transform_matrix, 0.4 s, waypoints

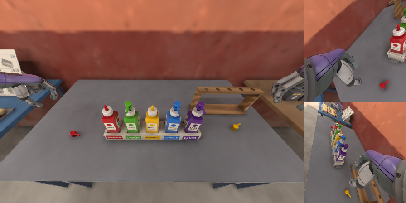R 377 -389 288, 0 0 -100, 65 76 0, 33, tips 15 23 124, 23 71 125, 7 71 125, -10 40 66. L 464 422 209, 0 0 -100, -91 42 0, 34, tips 15 -22 125, 24 -71 125, 6 -71 125, -10 -40 66. Base. Head 0 45. Camera 175 0 490, 71 0 -71, 0 -100 0
right matrix: -0.759 0.651 -0.002 0.377 0.651 0.759 0.001 -0.389 0.002 0.000 -1.000 0.288; gripper: 0.033; thumb: 0.015 0.023 0.124; index: 0.023 0.071 0.125; middle: 0.007 0.071 0.125; ring: -0.010 0.040 0.066
left matrix: -0.416 -0.910 -0.003 0.464 -0.910 0.416 0.001 0.422 0.000 0.003 -1.000 0.209; gripper: 0.034; thumb: 0.015 -0.022 0.125; index: 0.024 -0.071 0.125; middle: 0.006 -0.071 0.125; ring: -0.010 -0.040 0.066
base: 0.000 0.000 0.000
head: 0.000 0.786

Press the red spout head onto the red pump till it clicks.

right matrix: -0.504 0.864 0.004 0.489 0.864 0.504 0.004 -0.440 0.002 0.006 -1.000 0.287; thumb: 0.016 0.023 0.124
left matrix: -0.274 -0.962 -0.001 0.422 -0.962 0.274 0.000 0.396 0.000 0.001 -1.000 0.074; middle: 0.006 -0.072 0.125; ring: -0.010 -0.041 0.065
